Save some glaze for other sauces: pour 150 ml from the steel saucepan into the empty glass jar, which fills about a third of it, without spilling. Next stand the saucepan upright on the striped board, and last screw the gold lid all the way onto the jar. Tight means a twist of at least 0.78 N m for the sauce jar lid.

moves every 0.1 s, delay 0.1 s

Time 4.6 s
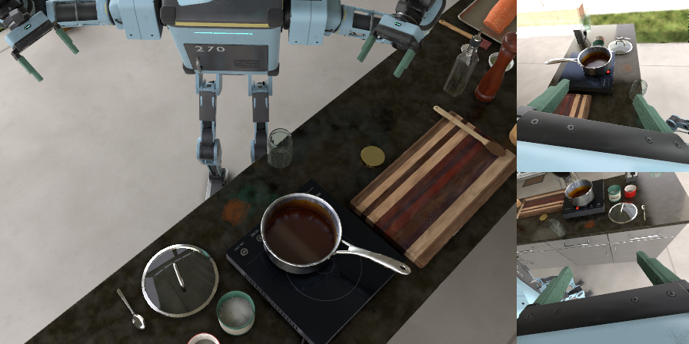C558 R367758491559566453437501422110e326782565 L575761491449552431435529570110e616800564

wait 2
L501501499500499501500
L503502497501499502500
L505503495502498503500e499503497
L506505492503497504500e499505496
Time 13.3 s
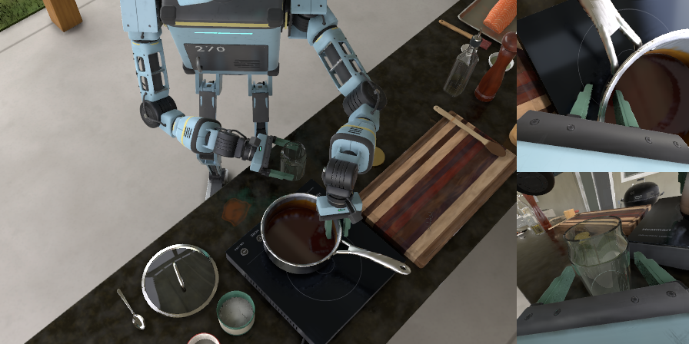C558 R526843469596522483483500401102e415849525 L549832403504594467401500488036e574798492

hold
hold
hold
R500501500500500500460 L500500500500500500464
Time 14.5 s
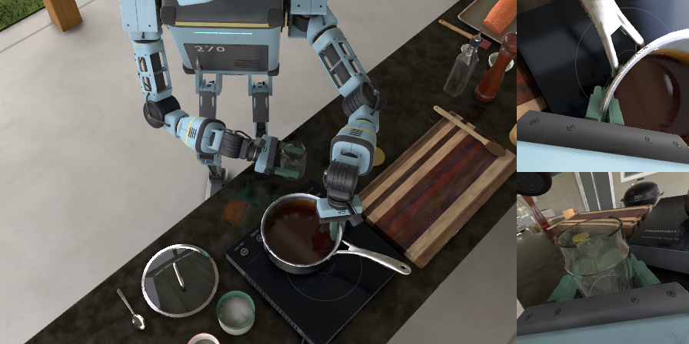C558 R529844469596522483483500402077e417849524 L549833403502594466401497488007e574799493

hold
hold
R498500501 L500495501500499500500
R497500503 L499488503499499504500
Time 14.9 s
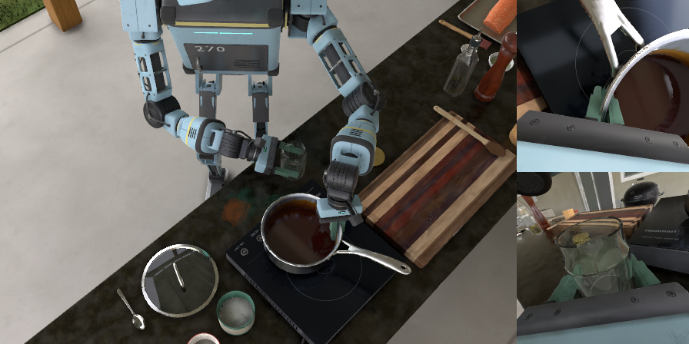C558 R529844469596522483483500402077e417849525 L549833403501594466401496486007e574799493

R495500505 L499474507499500505500
R494500508 L497459509498502505500
R493500509 L497455509497509507500
R494500508 L501459510497515507500
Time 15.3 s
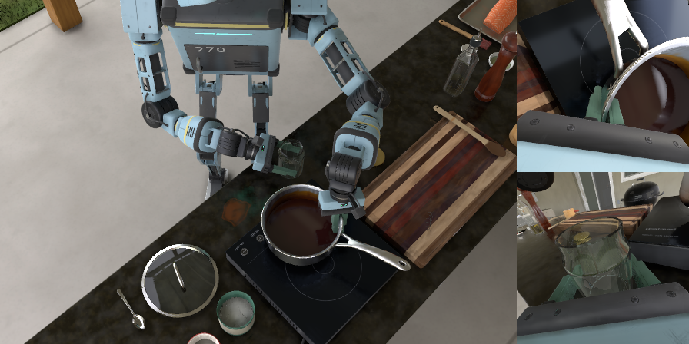C558 R527844470596522483483500402077e415850526 L549825406500594467401496489007e576797493

R496500505 L505470510498518505500
R498500504 L503476508498519504500
L502480508499518504500
L500478509499517503500
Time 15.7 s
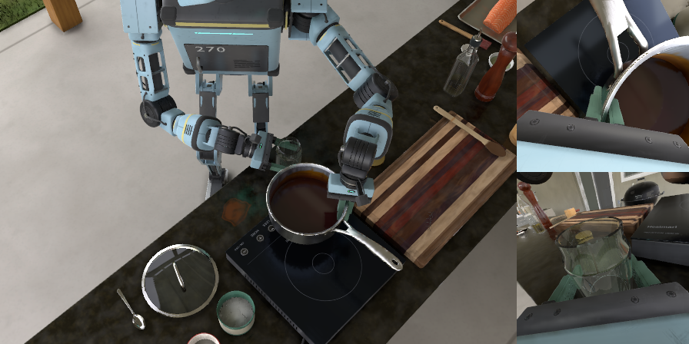C558 R525844472596522483483500402077e413851527 L552815409490594468402495517007e581793495

L501478509499517502500
L500478510499517502500
L499479510499517501500
L499480510498517500500
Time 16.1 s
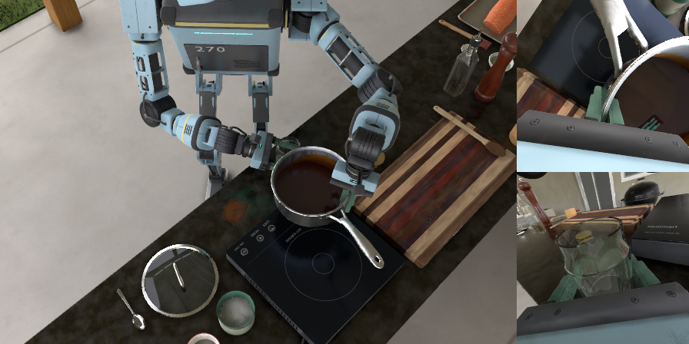C558 R525844472596522483483500402077e413851527 L552808413485594470411501546007e584789496

L499482510497516499500
L499483510497515498500
L497484510496515497500
L497484511496515497500
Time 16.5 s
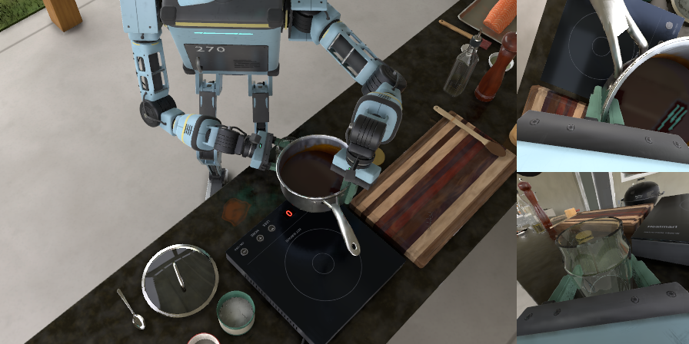C558 R525844472596522483483500402077e413851527 L552802417486593465427514566007e587787499

L498487513496513497500
L500489515496510497500
L501491516496508497500
L501492514498505499500
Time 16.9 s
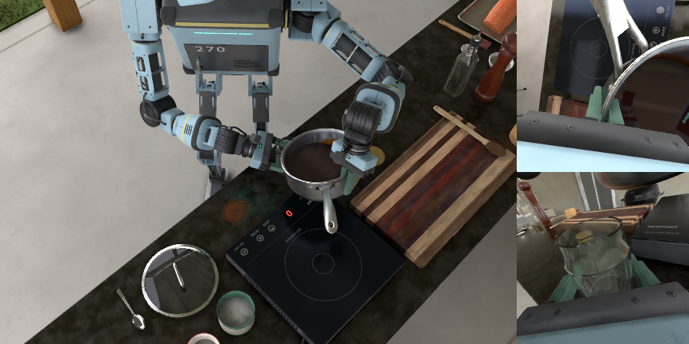C558 R525844472596522483483500402077e413851527 L552799422490589457441530575007e593788504

L500494509501502501500
hold
hold
L499495503505500504500
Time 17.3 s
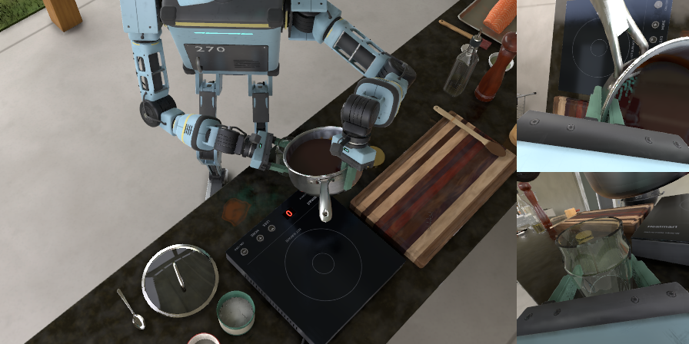C558 R525844472596522483483500402077e413851527 L552799423491589455443532576007e594788505

L499495503505500505500
L498494504503499505500
L497493506501496504500
L495492509500496503500
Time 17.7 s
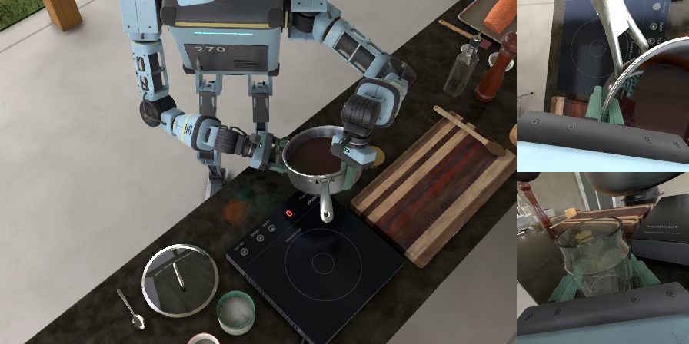C558 R525844472596522483483500402077e413851527 L552799424490588454441532574007e595788506

L494491510500498502500
L493491511500500501500
L493491511499500500500
L492491512498500500500
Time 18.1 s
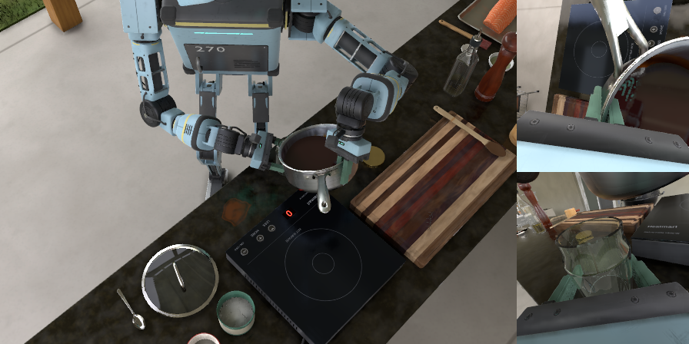C558 R525844472596522483483500402077e413851527 L549797427494585449441538571007e596789507

L492491512499500500500
L493492511499500500500
L494492509499500499500
L495493507499500500500
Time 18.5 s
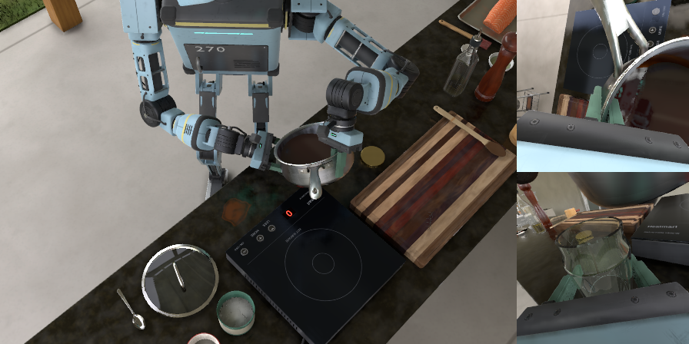C558 R525844472596522483483500402077e413851527 L547796431498582443443546568007e597789509

L496493506499500500500
L497493506500500501500
L497494506501500501500
L497494505501500502500
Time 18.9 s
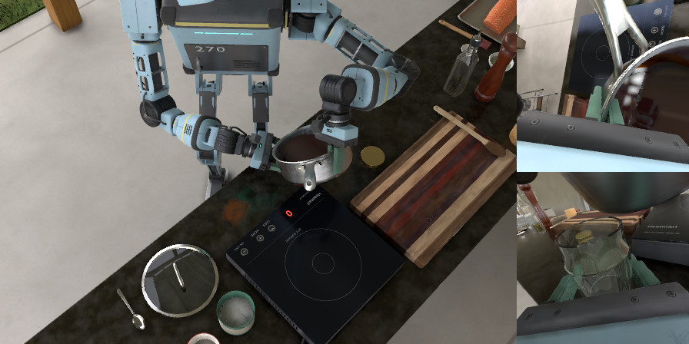C558 R525844472596522483483500402077e413851527 L546795432501579439445552566007e598789509

L498494504501500502500
L499495503
hold
L498496503502500503500
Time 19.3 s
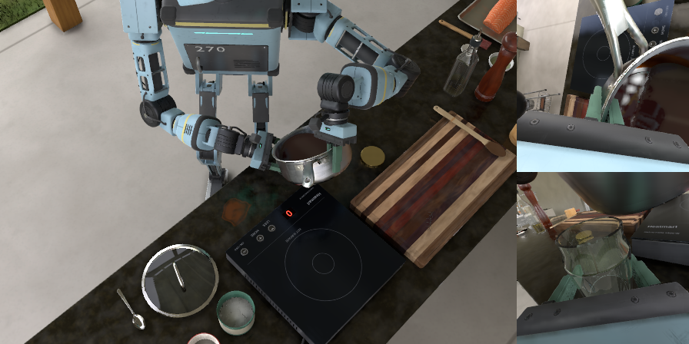C558 R525844472596522483483500402077e413851527 L545794433502578437446554565007e598789509

hold
L499495503
hold
hold
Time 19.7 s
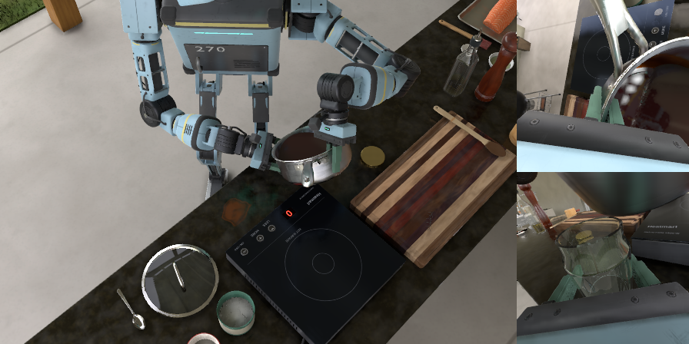C558 R525844472596522483483500402077e413851527 L545794433502577437446554564007e598789510

L498495504
hold
hold
hold
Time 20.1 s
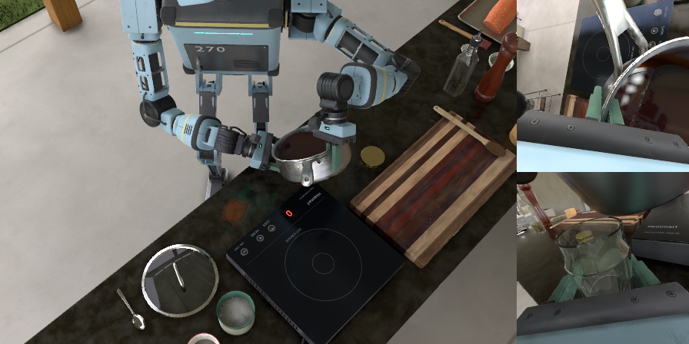C558 R525844472596522483483500402077e413851527 L545794433502577437446554564007e598789509

L499495502502499502500
hold
L499496503501500502500
L499495503501500502500
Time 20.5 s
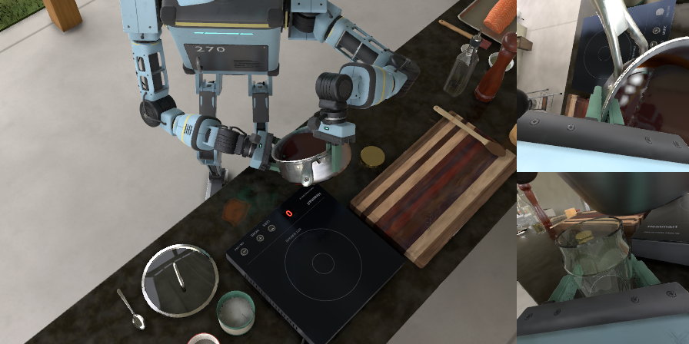C558 R525844472596522483483500402077e413851527 L545794433503576435446556563007e598789509

L499495503501500501500
hold
L499496503501499502500
L499496502501499502500
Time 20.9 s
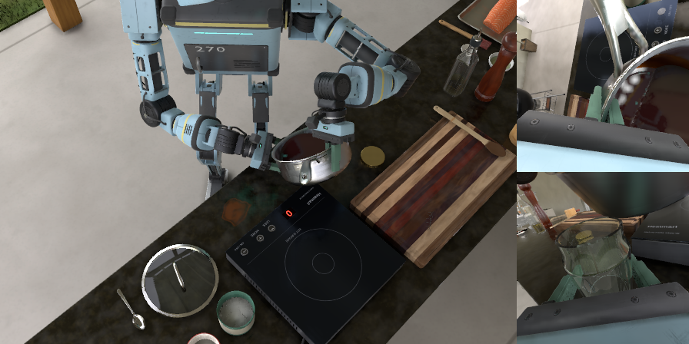C558 R525844472596522483483500402077e413851527 L545794433505575434447558561007e598789510

L499496502
hold
hold
hold
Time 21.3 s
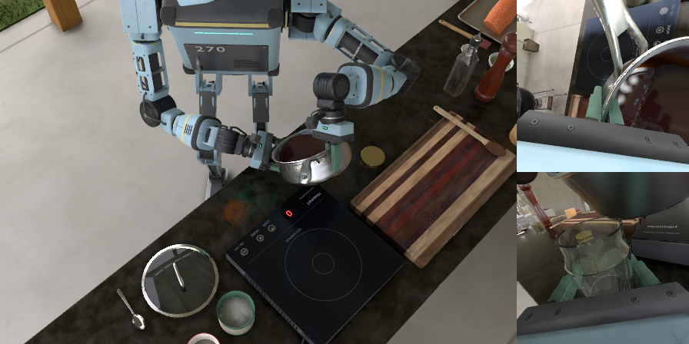C558 R525844472596522483483500402077e413851527 L545794433506574433447559561007e598789509

hold
L499495503502500502500
L499495504
L498495504
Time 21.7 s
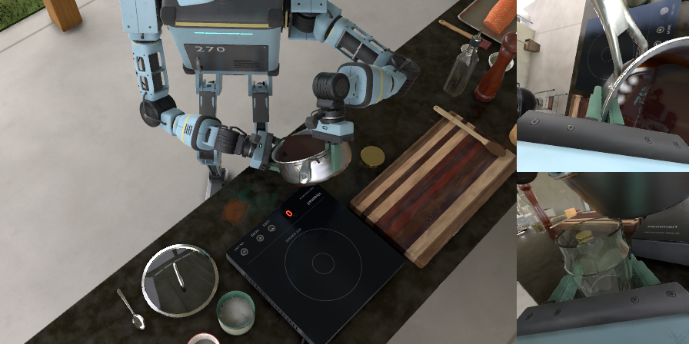C558 R525844472596522483483500402077e413851527 L545794433507574433448560561007e598789509

L498494504501500503500
L498494503501500502500
L499495503
L498495503502500502500
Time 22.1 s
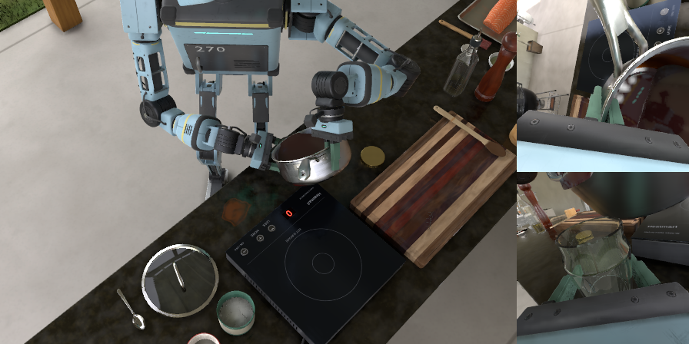C558 R525844472596522483483500402077e413851527 L545793433507573432448561560007e598789510

hold
L498495503
hold
hold
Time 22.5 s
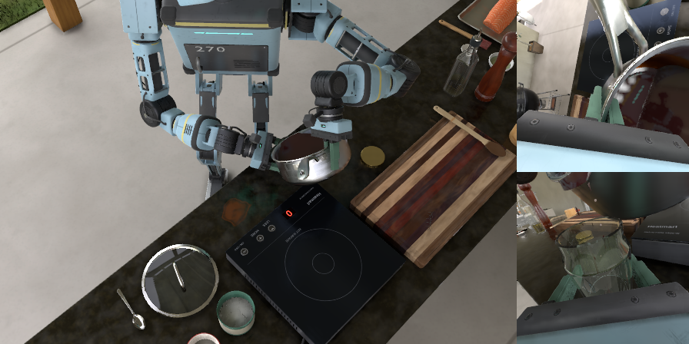C558 R525844472596522483483500402077e413851527 L544793434507573432448561560007e598788509

hold
hold
L499496503
hold
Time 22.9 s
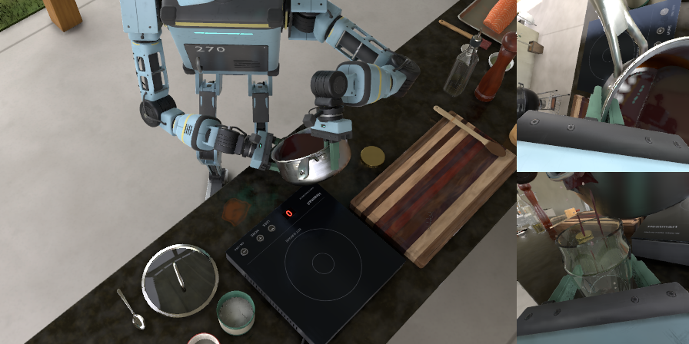C558 R525844472596522483483500402077e413851527 L544793434507572431448561560007e598788509

L499497503502500502500
hold
hold
hold
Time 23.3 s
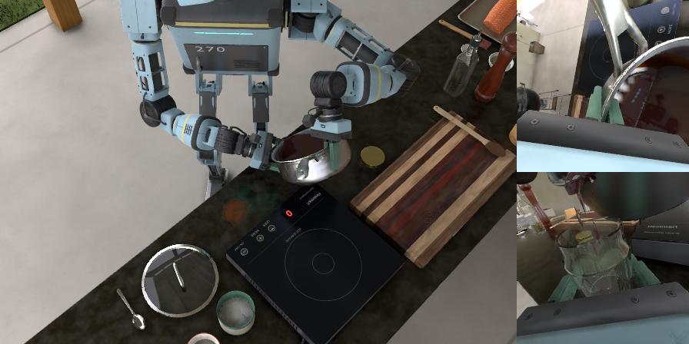C558 R525844472596522483483500402077e413851527 L544793434508572431449562559007e598789509

hold
hold
hold
L499495503
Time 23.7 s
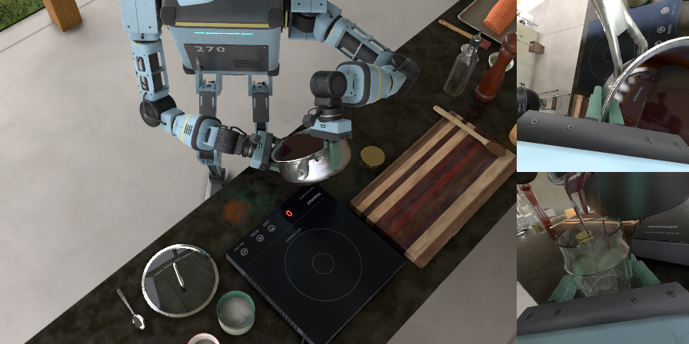C558 R525844472596522483483500402077e413851527 L544793434508572431449562559007e598789509

hold
hold
hold
hold
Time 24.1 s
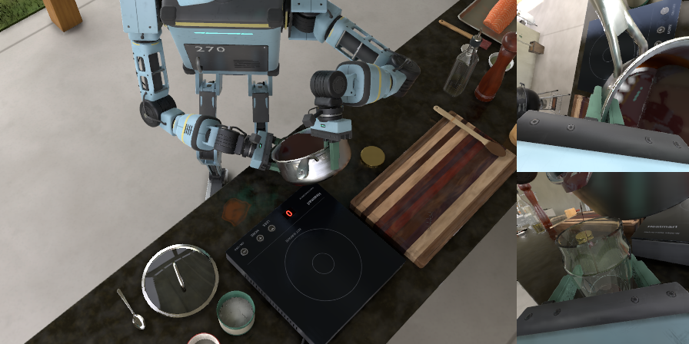C558 R525844472596522483483500402077e413851527 L544793434508572431449562560007e598788509

L498495503501499503500
hold
hold
hold
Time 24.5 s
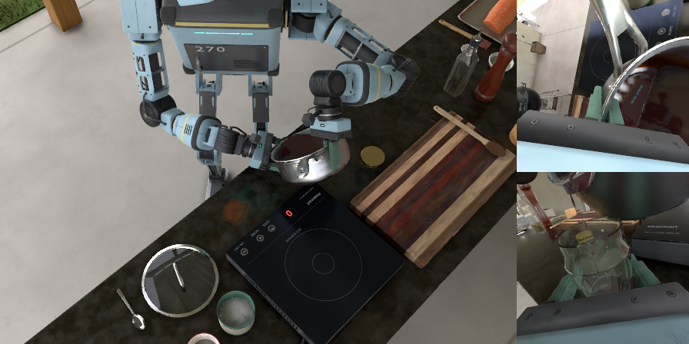C558 R525844472596522483483500402077e413851527 L544793434508571430448563558007e598789510

hold
hold
L499495503502500502500
hold
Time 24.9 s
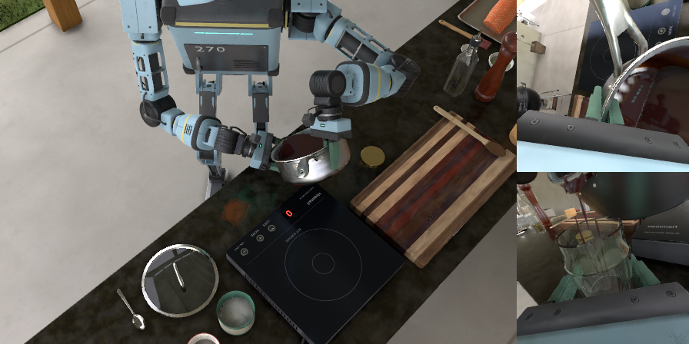C558 R525844472596522483483500402077e413851527 L544793434508571430449563558007e598789509

hold
hold
hold
hold
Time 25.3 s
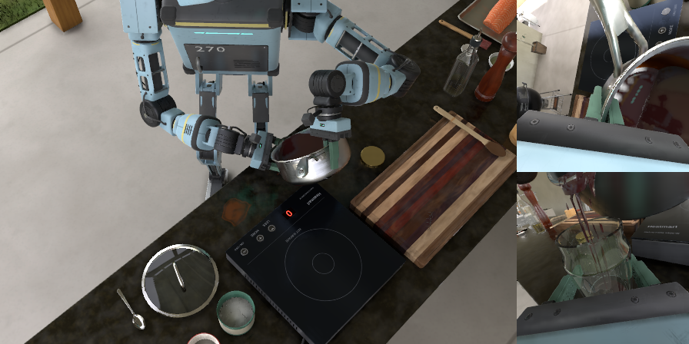C558 R525844472596522483483500402077e413851527 L544792434509571430449563558007e598788509

hold
L498495503
hold
hold
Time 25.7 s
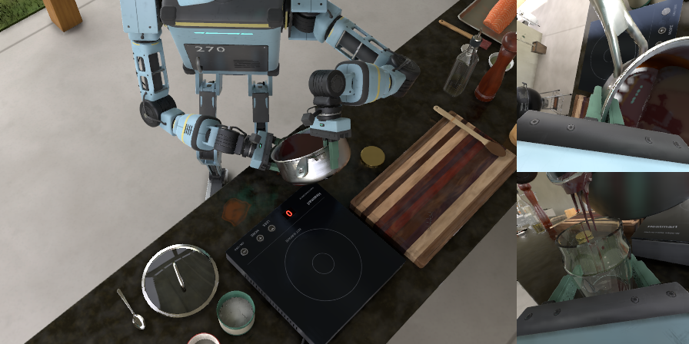C558 R525844472596522483483500402077e413851527 L544792434509571430449563558007e598788509

L499496503501500502500
hold
hold
L499495503
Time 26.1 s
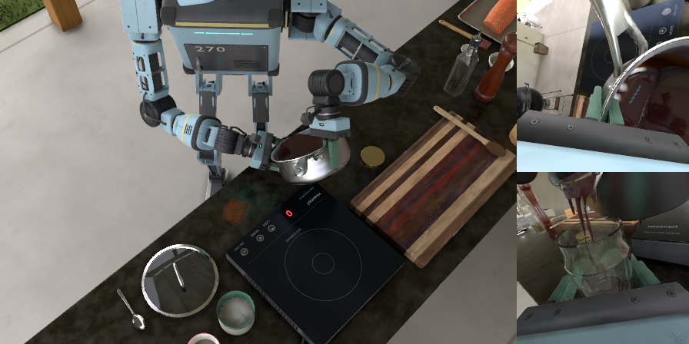C558 R525844472596522483483500402077e413851527 L544792434509570430449564558007e598789509

L499495503
hold
hold
hold
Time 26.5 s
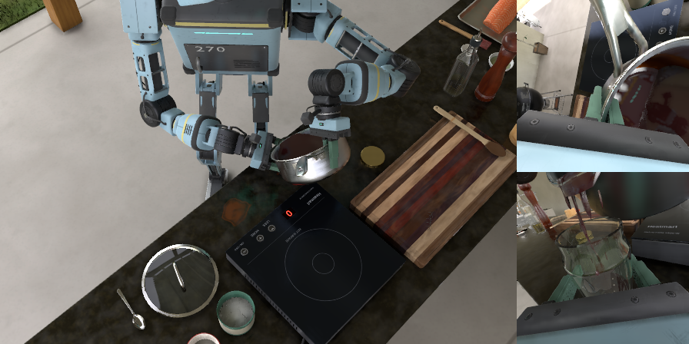C558 R525844472596522483483500402077e413851527 L544792434509570430449564558007e598788509

hold
L499495503
L499495503502500502500
hold
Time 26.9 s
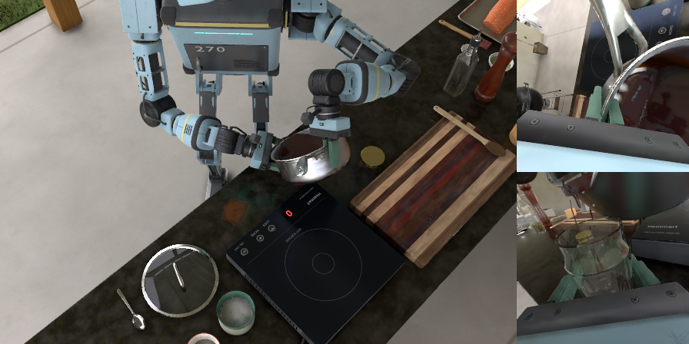C558 R525844472596522483483500402077e413851527 L544792434509570430449564558007e598788509

L498496503
L498496503502500503500
hold
hold
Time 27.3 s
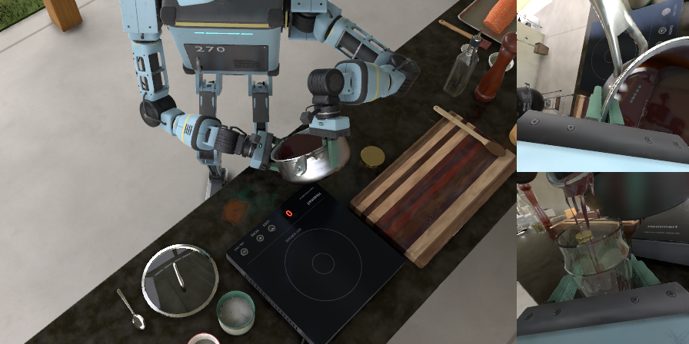C558 R525844472596522483483500402077e413851527 L544792434509570429450565557007e598788509

L499495503
L499495503501500503500
hold
L499496503502500502500
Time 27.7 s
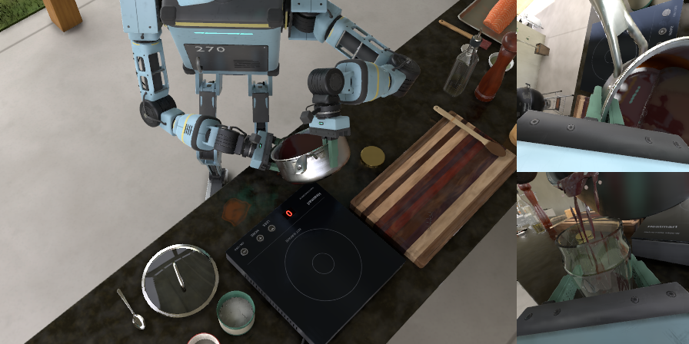C558 R525844472596522483483500402077e413851527 L544792435509569428450565557007e598788510

hold
hold
hold
hold
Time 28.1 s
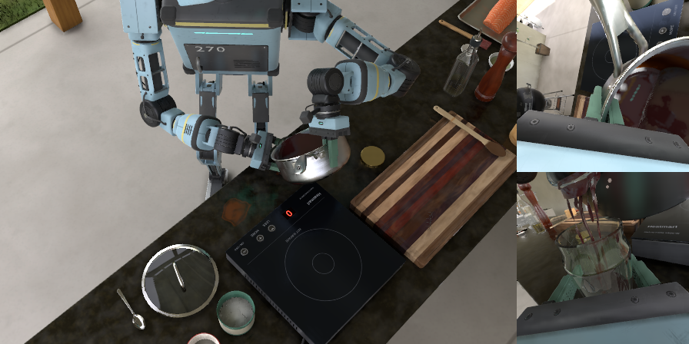C558 R525844472596522483483500402077e413851527 L544792435510569429450565557007e598788510

hold
hold
L498495503
hold
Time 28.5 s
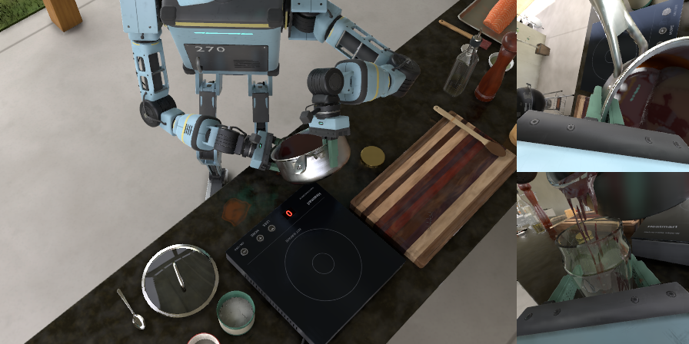C558 R525844472596522483483500402077e413851527 L544792435510569429450565557007e598788509

hold
hold
hold
L499496502501500502500
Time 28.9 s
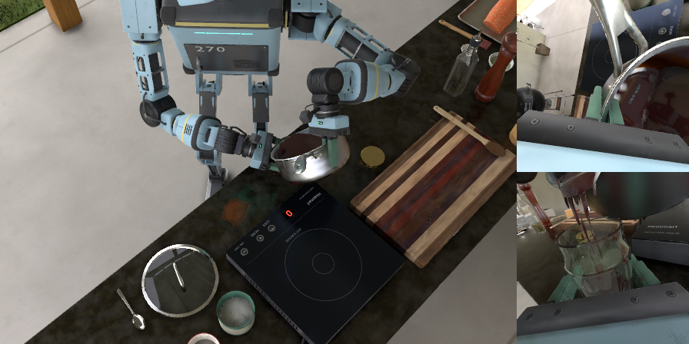C558 R525844472596522483483500402077e413851527 L544791435510569429450565557007e598788509

hold
hold
L499496503
hold
